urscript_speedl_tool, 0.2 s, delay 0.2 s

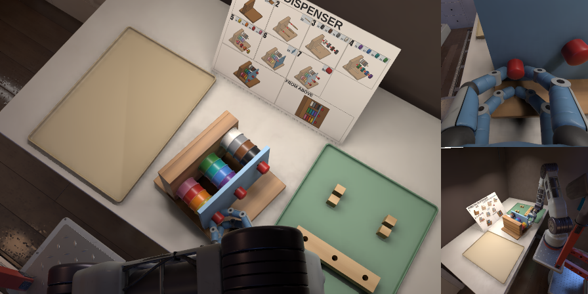R -7 1077 233, -61 46 64, 72 0 69, 18, tips 18 -15 146, 18 19 146, -18 7 143, -18 -7 144. Base. Camera 1124, -1 93 37, 100 1 0

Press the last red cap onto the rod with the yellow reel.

speedl(in_tool([0.000, 0.000, 0.000, 0.00, 0.00, 0.00]), a=5)
rq_move(206)
set_thumb([0.000, -0.018, 0.001])
set_index([0.000, 0.017, 0.001])
set_middle([0.000, 0.020, 0.003])
set_ring([0.000, -0.020, 0.003])
set_base([0.000, 0.000, 0.00])
